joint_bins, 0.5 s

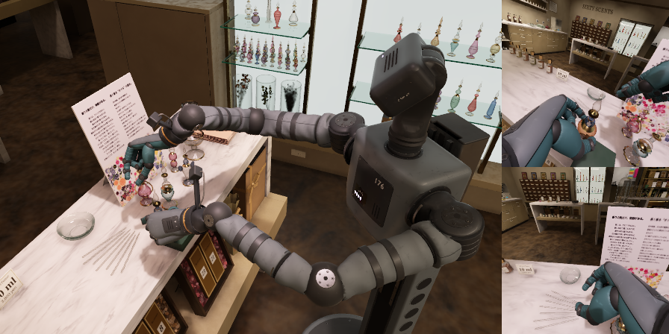R joints 75 51 -49 90 -138 84 -86, 605 -307 1087, 48 31 -82, 54 -84 0, 13, tips 15 27 124, 15 67 125, 6 43 74, -10 40 66, -21 39 59. L joints 76 -1 -74 64 49 -42 88, 568 -216 1016, 0 -77 -64, -100 0 0, 18, tips 15 -25 124, 15 -70 125, 6 -45 63, -10 -43 56, -22 -42 51. Torso joints 719. Camera 626 526 1727, -30 -73 -61, -93 38 0

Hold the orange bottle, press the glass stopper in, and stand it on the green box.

128 128 128 127 128 128 127 35 128 128 128 128 128 128 128 128 128 128 128 128 128 128 128 141 124 89 147 108 133 189 8 128 128 128 128 128 128 128 128 128 128 128 128 128 128 128 128
